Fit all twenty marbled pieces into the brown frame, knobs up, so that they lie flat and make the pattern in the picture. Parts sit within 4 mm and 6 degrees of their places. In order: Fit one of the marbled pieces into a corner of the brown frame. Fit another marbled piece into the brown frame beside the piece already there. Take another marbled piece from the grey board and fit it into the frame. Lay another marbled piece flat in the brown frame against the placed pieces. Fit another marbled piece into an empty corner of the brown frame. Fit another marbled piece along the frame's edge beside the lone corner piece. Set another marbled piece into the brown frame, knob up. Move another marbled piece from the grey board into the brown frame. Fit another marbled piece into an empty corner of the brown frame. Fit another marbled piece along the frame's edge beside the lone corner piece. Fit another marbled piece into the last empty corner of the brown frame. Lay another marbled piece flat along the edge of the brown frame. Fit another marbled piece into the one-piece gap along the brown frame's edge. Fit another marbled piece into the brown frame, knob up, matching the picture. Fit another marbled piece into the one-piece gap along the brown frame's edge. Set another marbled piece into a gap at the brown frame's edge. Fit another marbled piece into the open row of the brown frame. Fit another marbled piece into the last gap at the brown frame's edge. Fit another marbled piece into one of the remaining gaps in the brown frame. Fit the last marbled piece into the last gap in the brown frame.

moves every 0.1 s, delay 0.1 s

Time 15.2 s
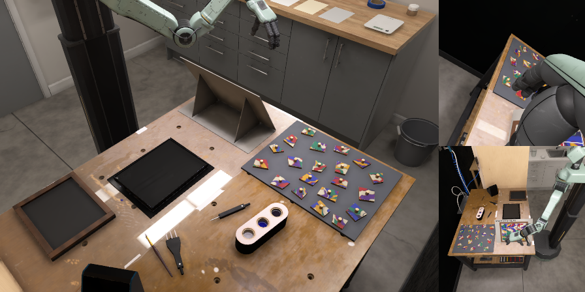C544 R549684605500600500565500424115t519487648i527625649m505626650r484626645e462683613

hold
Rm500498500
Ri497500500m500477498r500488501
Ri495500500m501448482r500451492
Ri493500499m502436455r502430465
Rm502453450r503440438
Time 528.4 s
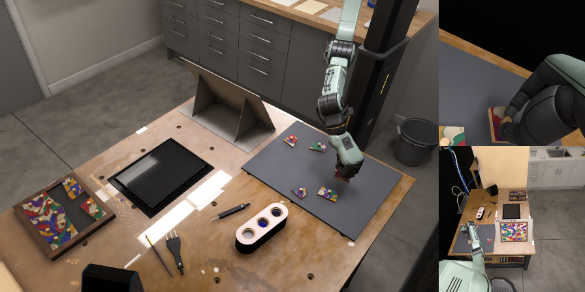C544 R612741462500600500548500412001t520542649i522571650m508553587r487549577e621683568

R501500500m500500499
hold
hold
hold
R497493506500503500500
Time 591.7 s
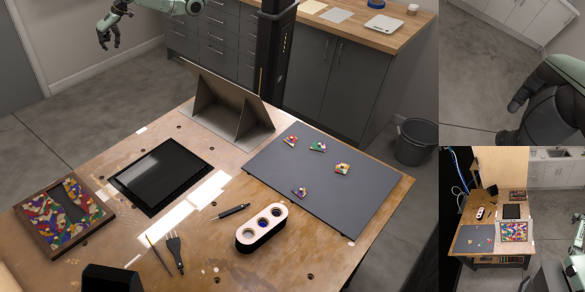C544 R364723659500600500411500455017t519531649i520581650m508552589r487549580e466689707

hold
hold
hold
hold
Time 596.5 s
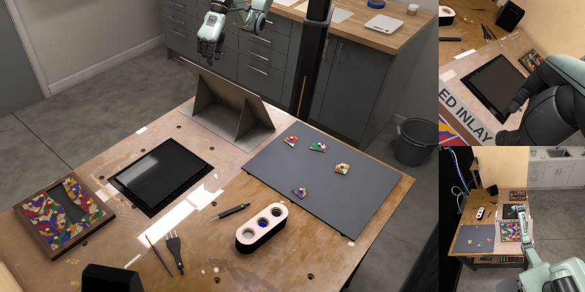C544 R502678547499600500454500411017t519531649i520581650m508552589r487549580e541680631

R560513480500496499500
R559517480500495500500
R558521480500495500500
R557524481500495499500
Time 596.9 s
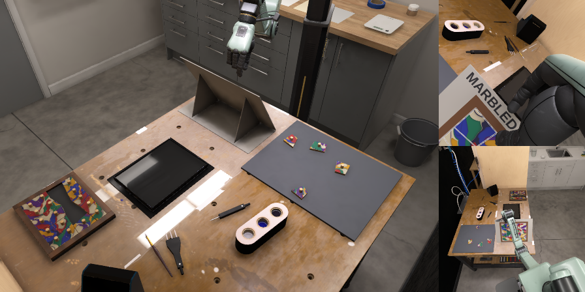C544 R528685538499600500460500408017t519531649i520581650m508552589r487549580e556684629

R555527482500495499500
R554529483500495500500
R553531482499495500500
R552534482499495499500
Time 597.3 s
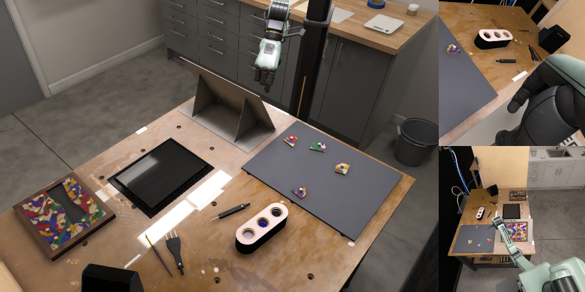C544 R553698529499600501467500406017t519531649i520581650m508552589r487549580e569689630

R551536482500495499500
R549537482499495500500
R548538482499495500500
R548539482499495500500
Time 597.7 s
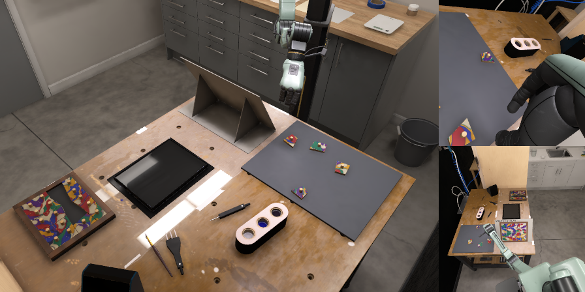C544 R575715521499600501475501403017t519531649i520581650m508552589r487549580e579690630

R547540481499495500500
R545541481499495499500
R539539483499495499500
R533536486498496500500
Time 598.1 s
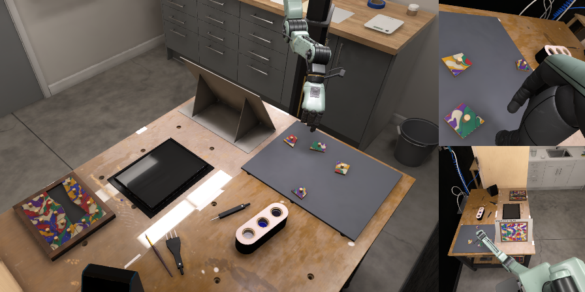C544 R595733513500600502482502402017t519531649i520581650m508552589r487549580e587686627

R522530491498497500500
R511523495
R503512497
R500503499
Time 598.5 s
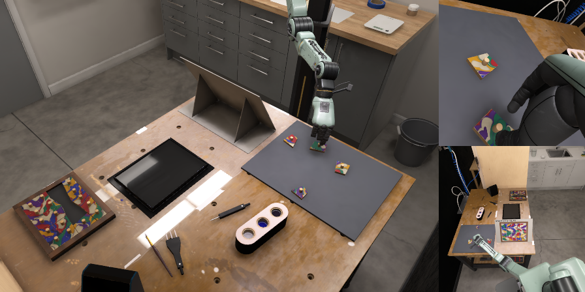C544 R602744510499600501485501401017t519531649i520581650m508552589r487549580e590684626

hold
hold
R498505500t500503500
R497511500t500506500i500497501
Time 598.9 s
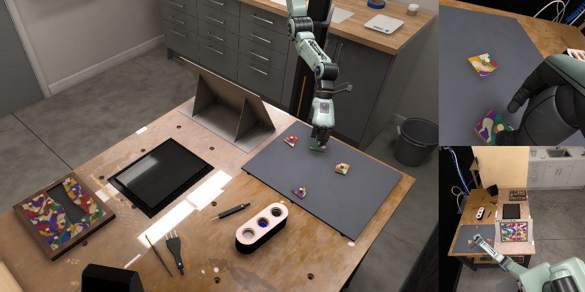C544 R602745510500600500485500401016t519531649i520581650m508552589r487549580e590684626

R498513501
R499511500t500505500i500495500
R500508500t500505500i501493500
R500504500i501493500
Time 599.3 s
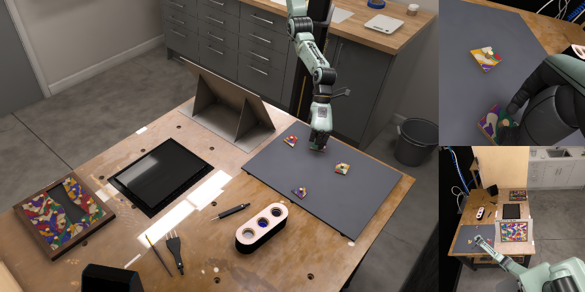C544 R601750510500600500485500401007t519538649i521576650m508552589r487549580e590684625

Rt500505500i501494500
Rt500505500i501493500
Rt500505500i501493500
Rt500501499i500497499
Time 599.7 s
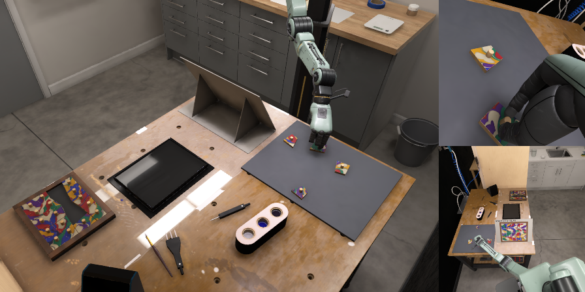C544 R601750510500600500485500401000t519542649i522570651m508552589r487549580e590684625

Rt500502499m500500499r500500499
Rm500500498r500500498
R500495500
R500488500m500500498r500500498
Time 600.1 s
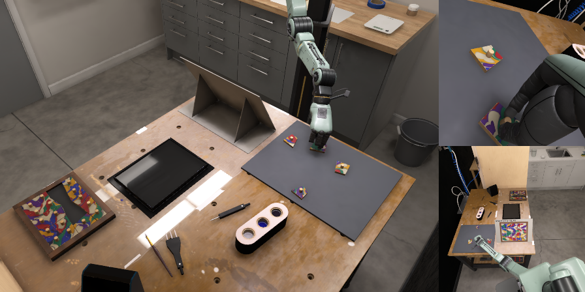C544 R601749510500600500485500401000t519542649i521570650m508552588r487549578e590684626

R500480500
R500477501
R500485501
hold
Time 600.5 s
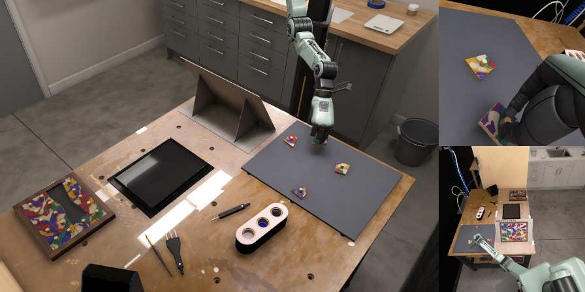C544 R601741510500600500485500401000t519542649i521570650m508552587r487549577e590685626

hold
hold
R495493504
R488487509
R479485516500501500500
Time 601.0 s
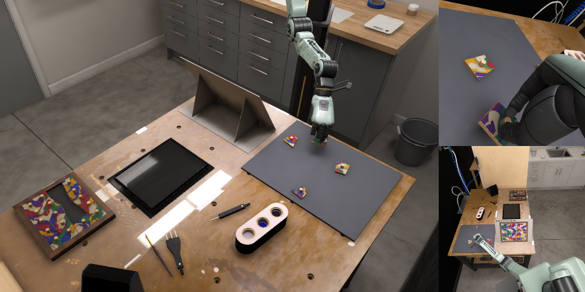C544 R600739511499600500485500401000t519542649i521570650m508552587r487549577e589687628

R471485522
R463484527501501500500
R457483531501502500500
R453483534501502500500
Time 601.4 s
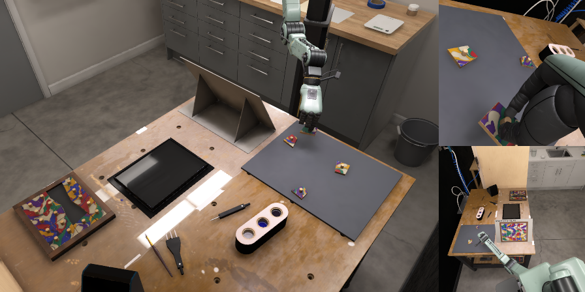C544 R586732522500600499483499401000t519542649i521570650m508552587r487549577e581697638

R452484536501502500500
R451484536501503500500
R451485535501503500500
R452485536502504500500
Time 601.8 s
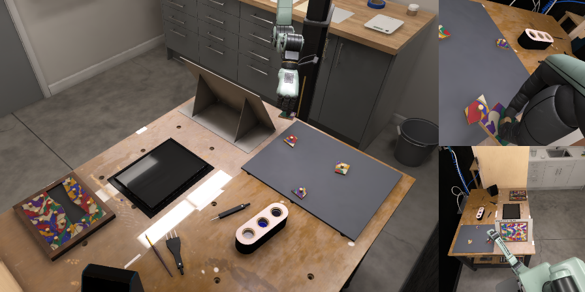C544 R564725538500600499479499402000t519542649i521570650m508552587r487549577e573704648

R452485537502504500500
R452486537501504500500
R452487538501504500500
R452486539501504500500
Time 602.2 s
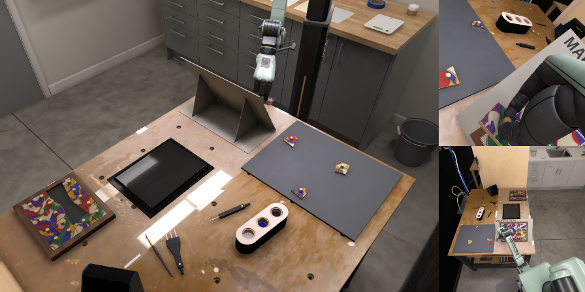C544 R543718554500600499473499404000t519542649i521570650m508552587r487549577e565708656

R453487539501504500500
R453488539501505500500
R453488539502505500500
R453489539501505500500
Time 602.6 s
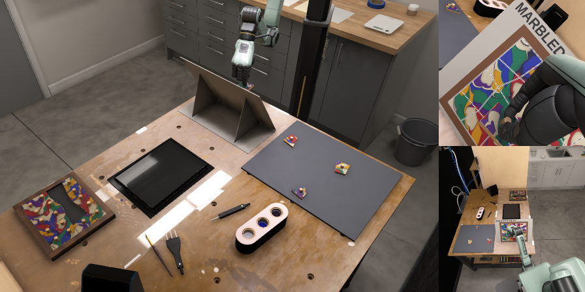C544 R522713572500600499467499406000t519542649i521570650m508552587r487549577e557710662

R452490539501505500500
R451491539501505500500
R450492538501504501500
R449495535501504501500
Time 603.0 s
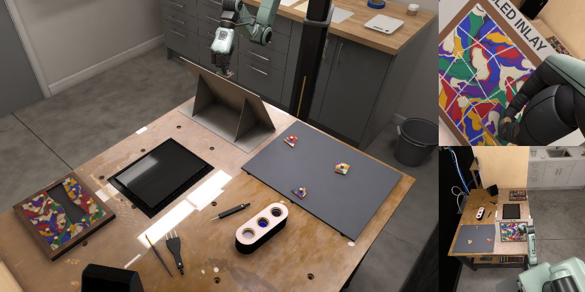C544 R501708589500600499460499408000t519542649i521570650m508552587r487549577e547710668

R448497532501504500500
R446501528501503500500
R443504522
R442509514
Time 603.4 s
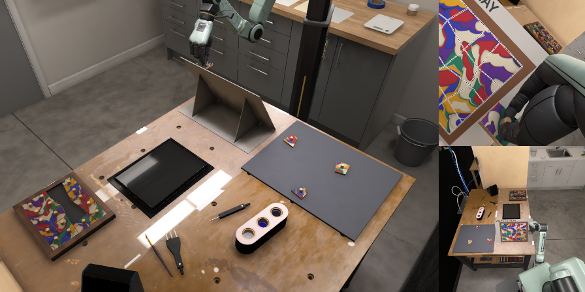C544 R477708603500600500456500410000t519542649i521570650m508552587r487549577e535706672

R442513505
R446515496500498501500
R452516489499497501500
R458516484499497501500
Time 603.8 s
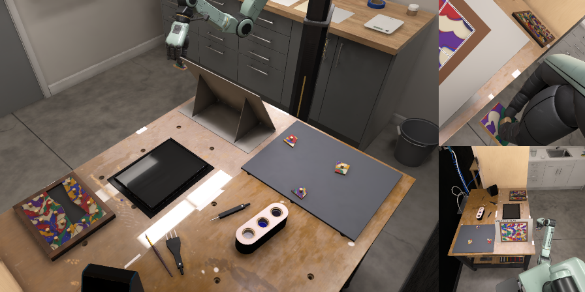C544 R452714604501600501458501409000t519542649i521570650m508552587r487549577e522697671

R464516481500497502500
R469515480499497502500
R477512481499497502500
R484509485499497502500
